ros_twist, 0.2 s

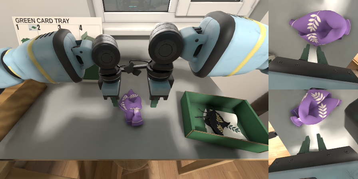R 475 -70 849, 0 -1 -100, 100 1 0, 25. L 503 74 815, -1 0 -100, -100 -1 1, 25. Base. Head 0 46. Camera 243 0 1147, 70 0 -72, 0 -100 0

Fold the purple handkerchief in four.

right_twist: {linear: {x: 0.000, y: 0.000, z: 0.000}, angular: {x: 0.00, y: 0.00, z: 0.00}}
right_gripper: {position: 0.025}
left_twist: {linear: {x: 0.000, y: -0.006, z: -0.025}, angular: {x: 0.00, y: 0.05, z: 0.00}}
left_gripper: {position: 0.025}
cmd_vel: {linear: {x: 0.000, y: 0.000}, angular: {z: 0.00}}
head: {pan: 0.00, tilt: 0.00}
